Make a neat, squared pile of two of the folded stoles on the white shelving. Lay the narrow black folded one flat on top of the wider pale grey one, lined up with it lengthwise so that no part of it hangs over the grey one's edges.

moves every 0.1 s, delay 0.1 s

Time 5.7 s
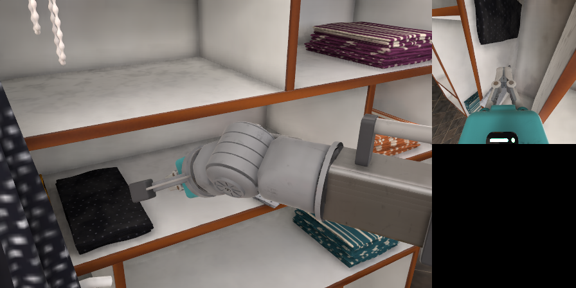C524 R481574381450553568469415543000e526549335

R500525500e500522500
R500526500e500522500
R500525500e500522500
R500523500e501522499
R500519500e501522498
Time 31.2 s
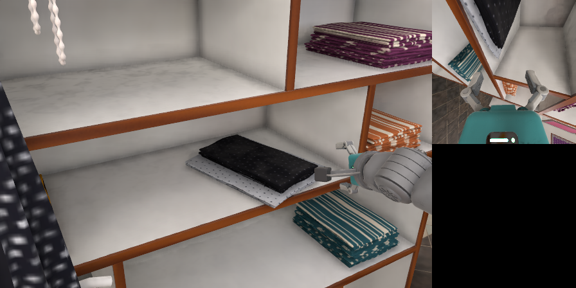C524 R563588422480537591492407536070e586570356

R503500494
hold
hold
hold
hold
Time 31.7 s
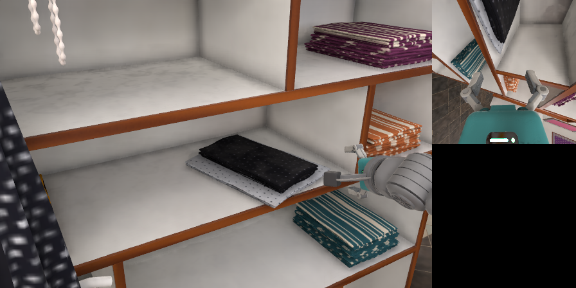C524 R564588420480537591492407536070e587570355

hold
hold
hold
hold
hold
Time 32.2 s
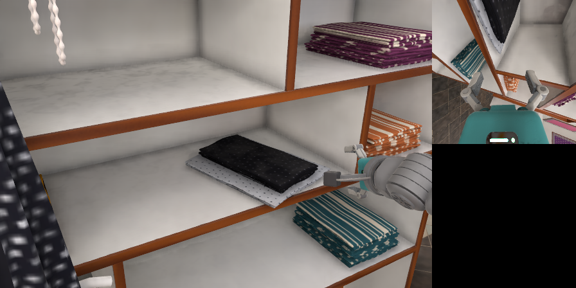C524 R564588420480537591492407536070e587570355

done
